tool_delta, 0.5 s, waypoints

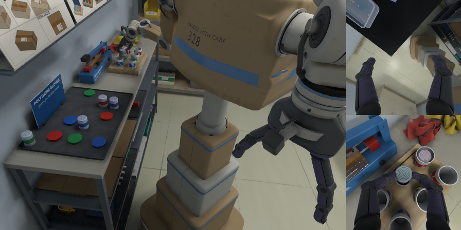R -277 624 1433, -40 77 50, 78 1 62, 34, tips 0 -25 146, 0 25 146. L 183 303 233, 0 100 0, -63 0 78, 126, tips 0 75 146, 0 -74 147. Base. Camera 722, 4 62 79, 100 -6 0

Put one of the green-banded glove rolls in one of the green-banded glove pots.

R500500500500500500514t500493500i500507500 L500500500500500500500 B500500500
